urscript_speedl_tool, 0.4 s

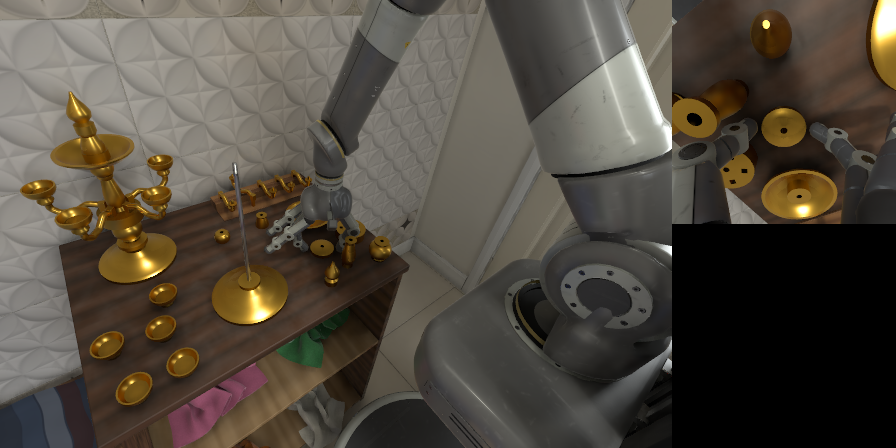R 12 547 585, -1 100 0, -100 -1 -8, 67, tips 0 -46 176, 30 125 157, 0 44 178, -30 125 157. Base. Camera 571, 5 63 77, 100 -8 0

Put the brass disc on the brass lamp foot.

speedl(in_tool([0.000, 0.000, -0.003, 0.01, 0.00, 0.01]), a=5)
rq_move(151)
set_thumb([0.000, 0.010, -0.001])
set_index([0.000, 0.000, 0.000])
set_middle([0.000, -0.011, 0.001])
set_ring([0.000, 0.000, 0.000])
set_base([0.000, 0.000, 0.000])
